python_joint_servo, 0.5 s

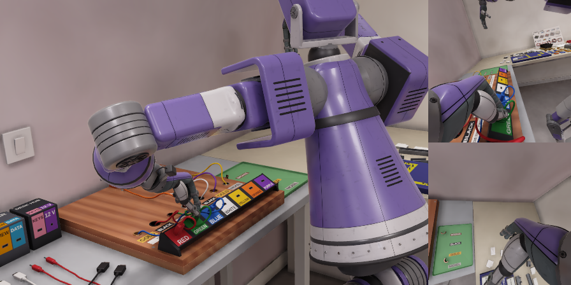R joints 135 27 -98 18 -87 105 -171, 560 -370 437, -44 18 -88, 83 -29 -47, 96, tips 15 -12 123, 21 106 124, 4 106 125, -13 107 122. L joints 91 101 -107 129 132 -37 -58, 246 234 115, -20 -36 -91, -60 78 -18, 0, tips 19 -39 125, 17 -55 125, 7 -44 69, -10 -41 61. Torso joints 489. Base. Camera -771 824 645, 80 -52 -29, -55 -83 -5
right.servo_j([2.358, 0.473, -1.718, 0.306, -1.521, 1.838, -2.977])
right.gripper.move(0.096)
right.move_thumb(0.015, -0.012, 0.123)
right.move_index(0.021, 0.106, 0.124)
right.move_middle(0.004, 0.106, 0.125)
right.move_ring(-0.013, 0.107, 0.122)
left.servo_j([1.592, 1.762, -1.868, 2.246, 2.305, -0.646, -1.015])
left.gripper.move(0.000)
left.move_thumb(0.019, -0.039, 0.125)
left.move_index(0.017, -0.055, 0.125)
left.move_middle(0.007, -0.044, 0.069)
left.move_ring(-0.010, -0.041, 0.061)
torso.move(0.489)
base.move(0.000, 0.000, 0.000)

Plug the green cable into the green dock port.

right.servo_j([2.352, 0.418, -1.723, 0.198, -1.527, 1.839, -3.032])
left.servo_j([1.591, 1.742, -1.884, 2.210, 2.317, -0.634, -1.047])
left.move_thumb(0.016, -0.047, 0.122)
left.move_index(0.017, -0.048, 0.123)
left.move_middle(0.007, -0.044, 0.068)
